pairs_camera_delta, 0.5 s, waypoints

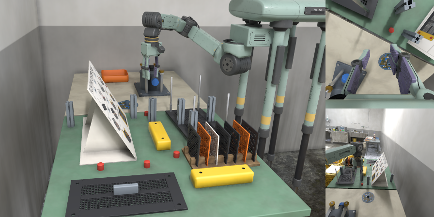R -54 -161 1446, -2 93 36, -78 21 -59, 45. Base. Camera 549, 2 -94 -35

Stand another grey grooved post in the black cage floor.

position x=-79 y=+74 z=-64 rotation rx=-0.8 ry=+20.8 rz=+8.1 | base forward=+0 left=+0 turn_left=+0.0
